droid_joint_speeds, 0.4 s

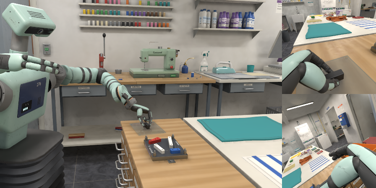R joints -10 71 75 144 -110 73 -99, 350 -308 331, 54 78 -30, 84 -54 10, 81, tips 13 -10 103, 18 89 104, 3 90 105. L joints 61 75 -60 121 46 -57 137, 560 193 18, 29 -58 -76, -90 -44 -1, 5, tips 13 -26 104, 13 -50 105, 5 -37 60. Torso joints 190. Base. Camera 687 -917 411, -14 97 -22, 99 14 2

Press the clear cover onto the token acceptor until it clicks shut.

[0.00, 0.00, 0.00, 0.00, 0.00, 0.00, 0.00, 0.00, 0.000, 0.000, 0.000, 0.000, 0.000, 0.000, 0.000, 0.000, 0.000, 0.23, 0.05, 0.05, 0.05, 0.36, -0.15, -0.08, 0.99, 0.000, 0.000, 0.000, 0.000, 0.000, 0.000, 0.000, 0.000, 0.000, 0.000, 0.000, 0.000, 0.000]
